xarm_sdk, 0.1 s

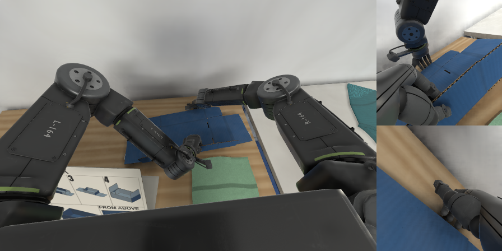R 612 -105 5, -14 -1 -99, 99 6 -14, 0, tips 54 80 67, 19 68 88, 4 71 93, -11 66 89, -26 77 90. L 358 -80 99, 8 -33 -94, -97 17 -14, 0, tips 14 -33 103, 18 -44 106, 4 -41 104, -10 -38 101, -24 -40 92. Base. Head -6 57. Camera 124 -8 648, 53 -5 -84, -10 -99 0
right.set_servo_cartesian([611.7, -104.7, 5.0, -172.2, 0.2, 93.6])
right.set_gripper_position(0)
right.move_thumb(53.9, 80.4, 66.7)
right.move_index(19.3, 67.7, 87.7)
right.move_middle(3.8, 71.1, 93.1)
right.move_ring(-11.2, 66.0, 89.0)
right.move_little(-25.9, 76.5, 89.6)
left.set_servo_cartesian([358.4, -80.1, 99.4, -171.3, -18.0, -102.6])
left.set_gripper_position(0)
left.move_thumb(14.2, -33.5, 103.4)
left.move_index(17.8, -43.7, 106.0)
left.move_middle(4.0, -41.3, 104.3)
left.move_ring(-10.4, -38.0, 100.6)
left.move_little(-23.5, -40.0, 91.8)
base.move(0.0, 0.0, 0.0)
head.move(-5.8, 57.3)

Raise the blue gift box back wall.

right.set_servo_cartesian([596.1, -102.3, 5.1, -172.0, 0.1, 93.9])
right.move_thumb(54.0, 80.6, 67.1)
right.move_index(19.5, 67.9, 88.2)
right.move_middle(3.7, 71.1, 93.0)
right.move_ring(-11.2, 65.8, 89.0)
right.move_little(-25.6, 78.7, 89.1)
left.set_servo_cartesian([358.4, -80.1, 99.6, -171.3, -18.2, -102.7])
left.move_thumb(14.9, -67.2, 81.5)
left.move_index(14.6, -17.6, 90.9)
left.move_middle(4.1, -35.2, 101.3)
left.move_ring(-10.0, -36.6, 100.0)
left.move_little(-23.4, -39.9, 91.8)
base.move(0.0, 0.1, 0.0)
